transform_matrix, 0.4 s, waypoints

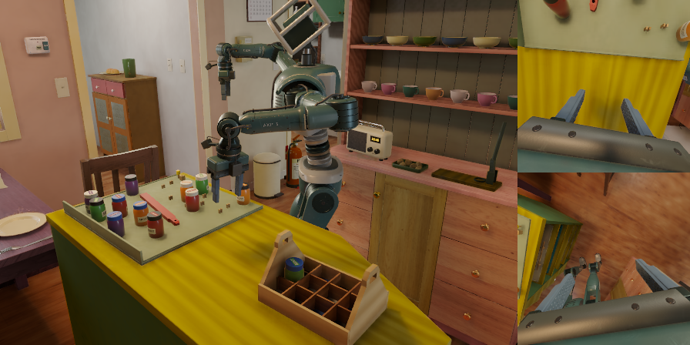R 399 -310 302, 0 0 -100, 0 -100 0, 110. L 255 543 161, 8 -8 -99, -72 -69 -1, 66. Base. Camera 54 1612 624, 9 -93 -34, -100 -10 -1
right matrix: 1.000 0.000 0.001 0.399 0.000 -1.000 0.000 -0.310 0.001 0.000 -1.000 0.302; gripper: 0.110
left matrix: 0.686 -0.723 0.082 0.255 -0.718 -0.691 -0.078 0.543 0.113 -0.006 -0.994 0.161; gripper: 0.066
base: 0.000 0.000 0.000

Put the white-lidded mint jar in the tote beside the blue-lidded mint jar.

right matrix: 1.000 0.000 0.001 0.399 0.000 -1.000 0.000 -0.310 0.001 0.000 -1.000 0.301
left matrix: 0.540 -0.841 0.042 0.329 -0.839 -0.542 -0.057 0.412 0.071 -0.005 -0.997 0.145
